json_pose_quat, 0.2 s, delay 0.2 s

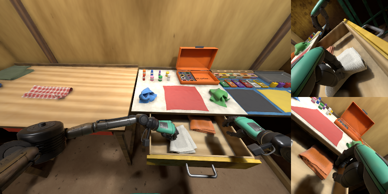R 423 -408 821, 35 1 -94, 93 6 35, 20, tips 15 29 124, 21 64 126, 4 64 126, -12 65 121, -28 67 109. L 417 -144 732, -2 -35 -94, 4 93 -35, 3, tips 14 -39 124, 18 -57 126, 3 -56 125, -13 -49 122, -28 -51 109. Base. Head 0 32. Camera 165 0 1261, 75 0 -66, 0 -100 0
{"right": {"position": [0.423, -0.408, 0.821], "rotation": [0.125, 0.673, 0.718, 0.126], "gripper": 0.020, "thumb": [0.015, 0.029, 0.124], "index": [0.021, 0.064, 0.126], "middle": [0.004, 0.064, 0.126], "ring": [-0.012, 0.065, 0.121], "little": [-0.028, 0.067, 0.109]}, "left": {"position": [0.417, -0.144, 0.732], "rotation": [0.005, -0.020, -0.983, 0.180], "gripper": 0.003, "thumb": [0.014, -0.039, 0.124], "index": [0.018, -0.057, 0.126], "middle": [0.003, -0.056, 0.125], "ring": [-0.013, -0.049, 0.122], "little": [-0.028, -0.051, 0.109]}, "base": [0.000, 0.000, 0.000], "head": [0.001, 0.551]}

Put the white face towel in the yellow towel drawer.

{"right": {"position": [0.423, -0.407, 0.821], "ring": [-0.012, 0.064, 0.121], "little": [-0.028, 0.066, 0.109]}, "left": {"position": [0.417, -0.138, 0.721], "rotation": [0.006, -0.019, -0.987, 0.157], "gripper": 0.000, "thumb": [0.019, -0.072, 0.107], "index": [0.020, -0.036, 0.117], "middle": [0.004, -0.045, 0.120], "ring": [-0.012, -0.049, 0.122]}, "head": [0.000, 0.553]}
